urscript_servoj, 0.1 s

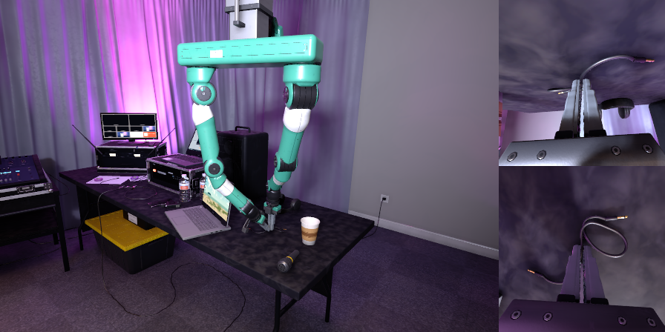R joints -34 22 34 0 -47 -131, 299 1 22, 14 9 -99, -24 -96 -12, 4. L joints -54 1 44 103 28 -75, 270 11 25, 68 -18 -71, 26 97 0, 4. Torso joints 444. Base. Camera -1021 -474 688, 88 40 -24, 42 -91 1
servoj([-0.5919, 0.3829, 0.5931, -0.0031, -0.8140, -2.2920]) # right
rq_move(243) # right
servoj([-0.9497, 0.0105, 0.7675, 1.8042, 0.4821, -1.3045]) # left
rq_move(244) # left
set_torso([0.444])
set_base([0.000, 0.000, 0.0000])

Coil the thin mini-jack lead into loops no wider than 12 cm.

servoj([-0.5993, 0.3630, 0.6339, -0.0137, -0.8320, -2.2875]) # right
rq_move(252) # right
servoj([-0.9451, 0.0190, 0.7354, 1.7538, 0.4682, -1.2586]) # left
rq_move(173) # left
